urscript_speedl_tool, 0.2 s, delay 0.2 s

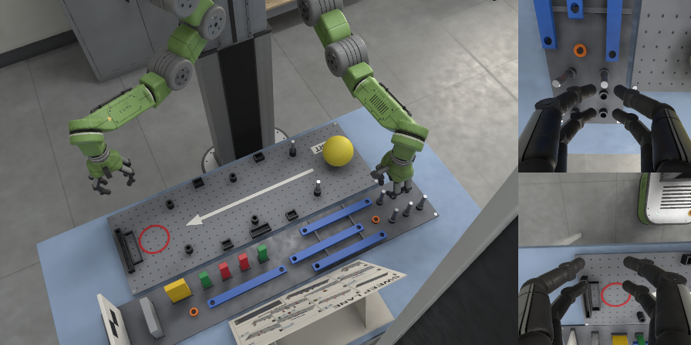R -486 1185 700, 0 100 0, 91 0 42, 49, tips 18 -32 147, 18 32 147, -18 32 147, -18 -32 147. L 330 1233 695, 0 100 1, -42 -1 91, 21, tips 18 19 146, 18 -19 146, -18 -19 147, -18 19 147. Base. Camera 1325, -4 85 52, 100 5 0

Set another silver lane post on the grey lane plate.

speedl(in_tool([0.002, -0.001, 0.000, 0.00, 0.00, 0.00]), a=5) # right
rq_move(155) # right
set_thumb([0.000, 0.000, 0.000]) # right
set_index([0.000, 0.000, 0.000]) # right
set_middle([0.000, 0.000, 0.000]) # right
set_ring([0.000, 0.000, 0.000]) # right
speedl(in_tool([0.001, -0.002, 0.000, 0.00, 0.00, 0.00]), a=5) # left
rq_move(212) # left
set_thumb([0.000, 0.000, 0.000]) # left
set_index([0.000, 0.000, 0.000]) # left
set_middle([0.000, 0.000, 0.000]) # left
set_ring([0.000, 0.000, 0.000]) # left
set_base([0.000, 0.000, 0.00])
